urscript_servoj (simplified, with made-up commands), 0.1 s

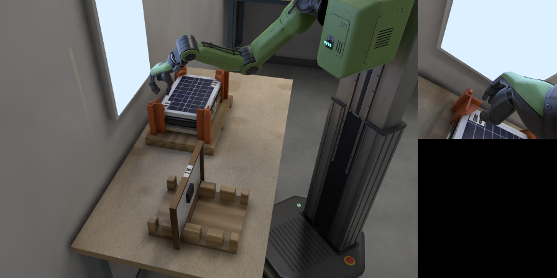R joints 19 30 103 -96 45, 529 -407 223, -2 -6 -100, 65 -75 4, 24, tips 14 27 125, 24 66 126, 6 66 125, -10 40 63. Torso joints 800. Base. Camera 916 727 972, -35 -68 -64, -89 46 0
servoj([0.3314, 0.5321, 1.7905, -1.6812, 0.7778])
rq_move(190)
set_thumb([0.014, 0.027, 0.125])
set_index([0.024, 0.066, 0.126])
set_middle([0.006, 0.066, 0.125])
set_ring([-0.010, 0.040, 0.063])
set_torso([0.800])
set_base([0.000, 0.000, 0.0000])

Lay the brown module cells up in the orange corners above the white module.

servoj([0.2886, 0.5453, 1.9080, -1.7692, 0.8028])
rq_move(191)
set_middle([0.007, 0.066, 0.125])
set_ring([-0.010, 0.040, 0.066])
set_base([0.000, 0.000, 0.0004])
